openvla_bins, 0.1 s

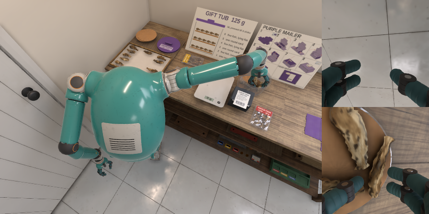R 650 -143 1090, 36 68 64, 87 1 -49, 31, tips 0 -24 144, 12 24 146, -12 22 146. L -418 494 1276, 13 74 66, 64 -57 52, 39, tips 0 29 146, 12 -28 146, -12 -28 146. Base. Camera 1678, -3 -51 -86

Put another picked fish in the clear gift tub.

128 124 122 128 128 128 76 128 128 128 128 128 128 128 128 128 128 128 128 128 128 128 81 128 128 128 128 128 128 128 128 128 128 128 128
